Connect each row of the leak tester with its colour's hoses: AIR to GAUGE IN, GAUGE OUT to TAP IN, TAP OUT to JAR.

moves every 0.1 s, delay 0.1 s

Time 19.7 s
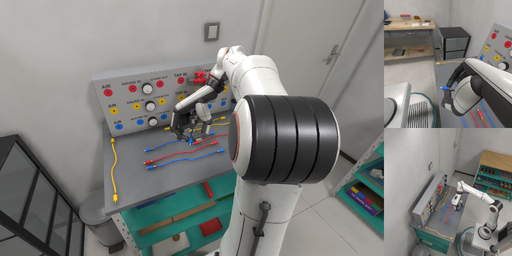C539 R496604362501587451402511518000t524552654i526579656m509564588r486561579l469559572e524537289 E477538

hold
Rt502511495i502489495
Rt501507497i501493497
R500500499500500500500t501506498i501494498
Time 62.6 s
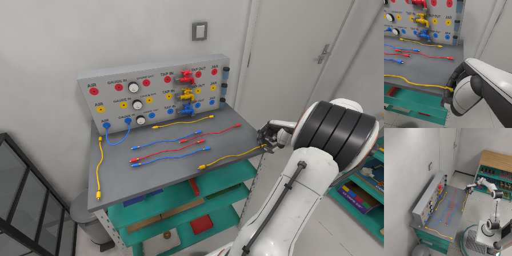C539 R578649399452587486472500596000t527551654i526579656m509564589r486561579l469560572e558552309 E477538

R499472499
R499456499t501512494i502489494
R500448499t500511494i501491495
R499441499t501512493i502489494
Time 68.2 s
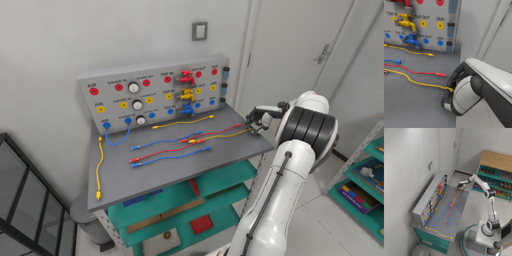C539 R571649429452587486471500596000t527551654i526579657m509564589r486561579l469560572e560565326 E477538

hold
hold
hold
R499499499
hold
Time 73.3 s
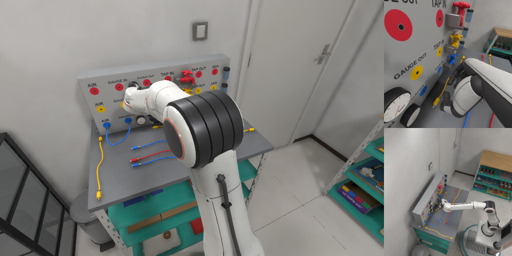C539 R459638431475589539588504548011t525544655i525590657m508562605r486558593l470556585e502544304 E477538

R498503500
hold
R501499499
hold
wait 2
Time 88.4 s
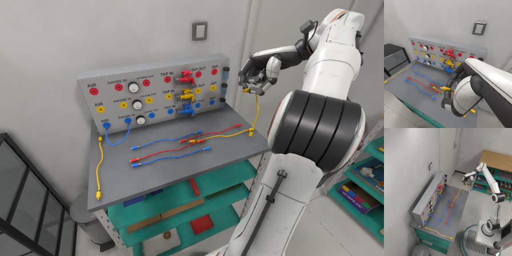C539 R545581396453584473450500586000t524550655i526578657m509564589r486561579l469559572e540542300 E477538

R477538487t502508496i502493496
R474540485501500499500t502509496i502492495
R473541484t502511495i502491495
R473540483501500498500t501512495i501490495
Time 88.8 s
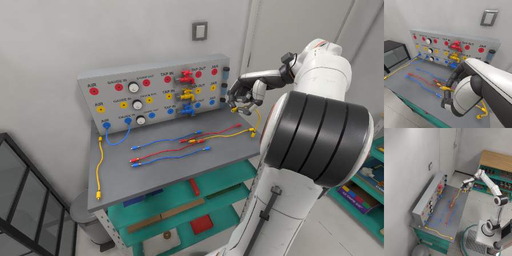C539 R535598390453584473450499586000t525550655i527578656m509564589r486561579l469559572e533538291 E477538

R472539483t502513494i502488494
R470538482501500499500t502514494
R469537482i502488493
R469537482
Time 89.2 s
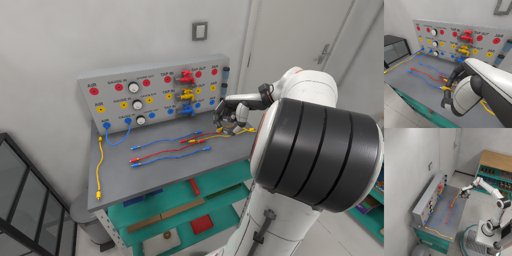C539 R522616382454585474450500586000t525550655i528578656m509564589r486561579l469559572e528536283 E477538

R470537482501500499500
R470539482502500499500
R472538484502501499500
R474536486502501499500
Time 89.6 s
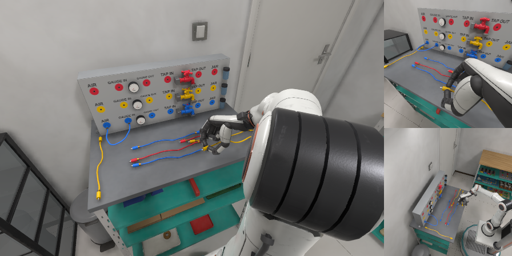C539 R509633375455586475450499586000t525551655i527578656m509564589r486561579l469559572e525535277 E477538

R477533488
R481528491501500499500
R484524493
R490518495500500500500
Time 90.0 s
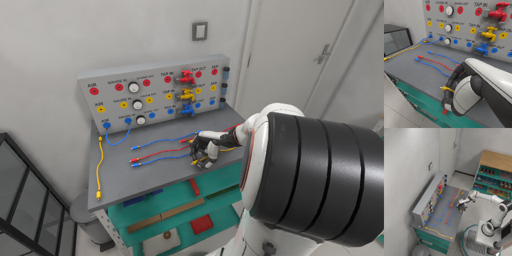C539 R500646370457587475450499586000t525551655i527578656m509564589r486561579l469559572e524535277 E477538

R495513497500500500500
R498507499t502512494i502490494
Rt501510496i501491496
Rt501511495i501490495
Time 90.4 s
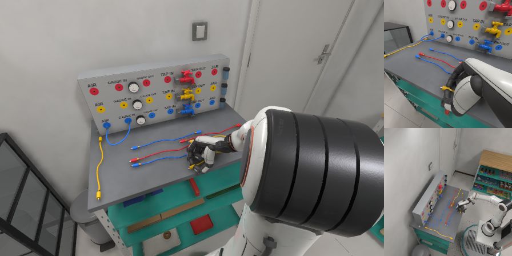C539 R499649370457587475450500586000t526550654i527578656m509564589r486561579l469559572e524535279 E477538

Rt501513494i502489494
Ri502488494
R500500500
hold
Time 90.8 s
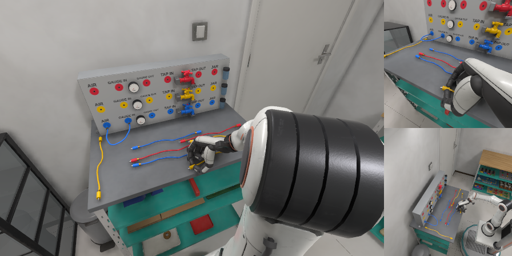C539 R499649370457587475450500586000t526550654i526578656m509564588r486561579l469559572e524535278 E477538

hold
hold
R500500500
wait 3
Ri502489494
Rt500506497i501494497
Rt500499500i500499500
Ri500501500
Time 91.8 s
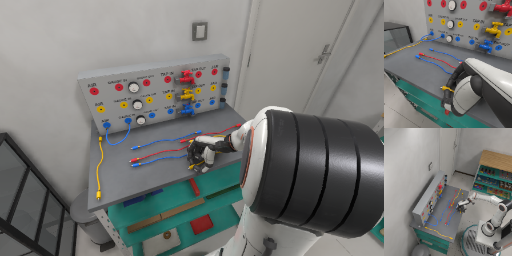C539 R499649370457587475450499586000t525550654i526578656m509564588r486561579l469559572e524535278 E477538

Rt500499500i500502500r501500500l499500500
Rt500498500i500502500
Rt500497500i500503500
Rt500497500r499500500l501500500
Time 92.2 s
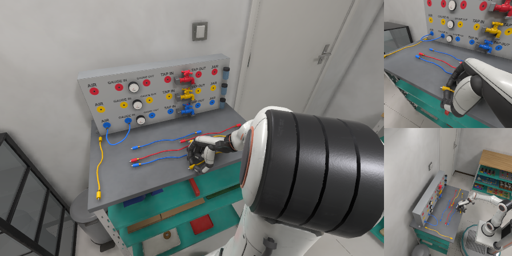C539 R499649370457587475450499586003t526548654i526580656m509564588r487561579l468559572e524535278 E477538

Rt500497500
hold
Ri499500500
R500496499t499494501i498508500m500499505r500498503l501499502
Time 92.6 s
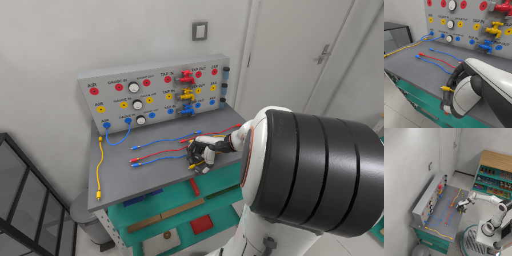C539 R499649370457587475450499586006t526545654i526582656m509564588r486561579l468559572e524535278 E477538

R501492499t498494501i498510500m500499508r500495505l502497508
R501484500t499498500i499507500m500499508r500498508l501498505
R502475501t500503500i500501500m500500509r500499505l501497505
R497468503m500500508r500500503l501498504
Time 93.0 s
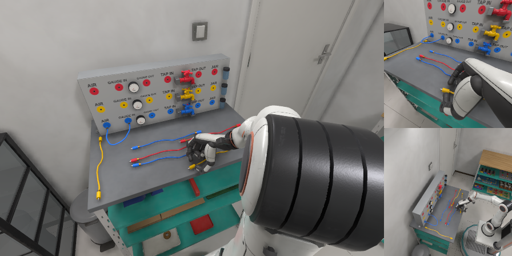C539 R499642370457587476450499586014t525541654i525591656m509562599r486558587l469556578e523535274 E477538

R489466508t500502500m500500503r500500503
R473476515499501500500m500500503r500500503l501500503
R458491523499502500500r500500503
R447501526499503500500r500500503l500501502
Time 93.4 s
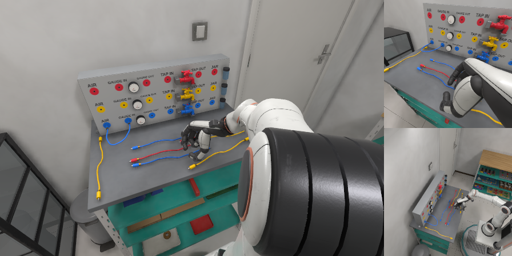C539 R488632376457587475451501587011t525543654i525590656m509562604r486557591l470555583e523535273 E477538

R444504526500504501500m500500502r500500503
R443505526501504501500l500501502
R445506525502504501500
R447506523502505501500
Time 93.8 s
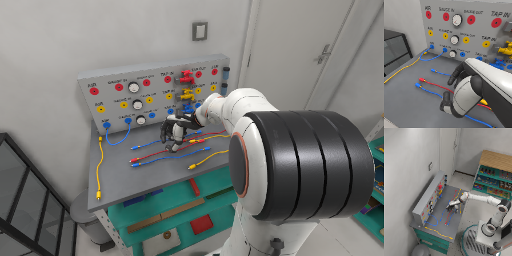C539 R464635387457587476454502589011t525543654i525590656m509562606r486557594l470556585e521536282 E477538

R450506520502505501500
R458506517502504501500
R466507514502504501500
R476508510
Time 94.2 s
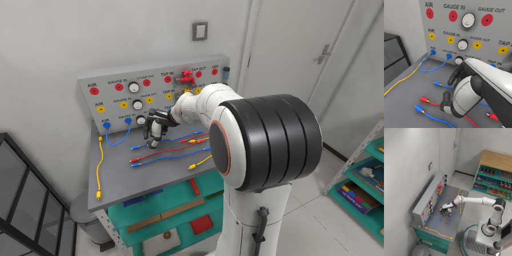C539 R445637395456587479459501591011t525543654i525590656m509562606r486557594l470556585e517537291 E477538

R487510504
R495508502
R499505500501501501500
hold
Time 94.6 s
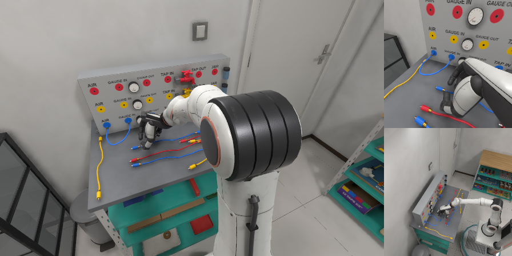C539 R441641397455587480460500592011t525543654i525590656m509562606r486557594l470556585e516538294 E477538

hold
hold
R501499500
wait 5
R502499500
hold
